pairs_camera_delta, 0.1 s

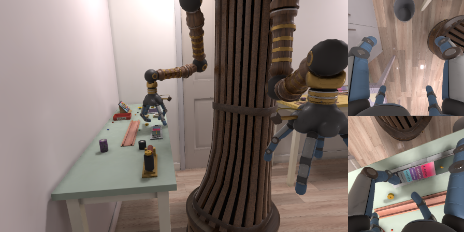R -125 30 1334, 4 96 27, -87 17 -47, 49, tips 0 -34 163, 146 0 157, 0 34 163, -146 0 157. L 364 138 553, 4 96 28, -74 -16 65, 195, tips 0 110 179, 110 0 179, 0 -110 179, -110 0 179. Base. Camera 445, -4 -96 -27

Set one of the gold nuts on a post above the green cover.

R: position x=-7 y=-15 z=+55 rotation rx=-0.4 ry=-10.2 rz=-3.0 grip=+1 index index_x=+1 index_y=+0 index_z=+0 middle middle_x=+0 middle_y=+0 middle_z=+0 ring ring_x=+0 ring_y=+0 ring_z=+0 | L: position x=+0 y=+0 z=+0 rotation rx=+0.0 ry=+0.0 rz=-0.1 | base forward=+0 left=+0 turn_left=+0.0
